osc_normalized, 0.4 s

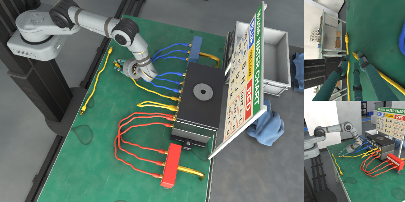R 396 105 34, -69 44 -57, 71 58 -41, 33. Base. Camera 717 -647 1081, -6 48 -88, 97 23 6

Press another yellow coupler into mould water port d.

[-0.013, 0.011, -0.078, 0.000, 0.000, 0.000, 0.49, 0.000, 0.000, 0.000]
